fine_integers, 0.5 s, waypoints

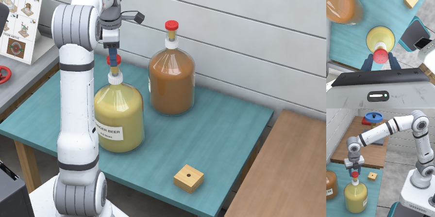R 464 311 353, 0 0 -100, -69 -72 0, 44. Camera -419 -737 1353, 54 51 -67, 68 -73 -1
46350,31056,35313,-29126,11741,31,4446

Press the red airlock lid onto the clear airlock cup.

46396,31071,35226,-29211,11697,77,3450
